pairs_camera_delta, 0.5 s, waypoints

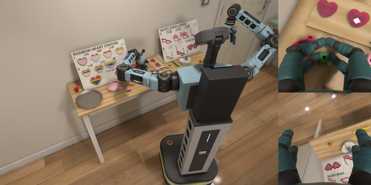R 606 -357 1271, 4 73 68, -99 10 -5, 112, tips 19 -66 131, 19 66 131, -19 66 131, -19 -66 131. L 52 -256 1584, 45 22 86, 75 42 -50, 0, tips 19 8 127, 19 -4 127, -19 -16 130, -19 14 130. Base. Camera 923, -4 -73 -68

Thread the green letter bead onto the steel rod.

R: position x=+0 y=+0 z=+0 | L: position x=+0 y=-3 z=-3 grip=+13 thumb thumb_x=+0 thumb_y=+7 thumb_z=+4 index index_x=+0 index_y=-11 index_z=+5 middle middle_x=+0 middle_y=+3 middle_z=+1 ring ring_x=+0 ring_y=+0 ring_z=+1
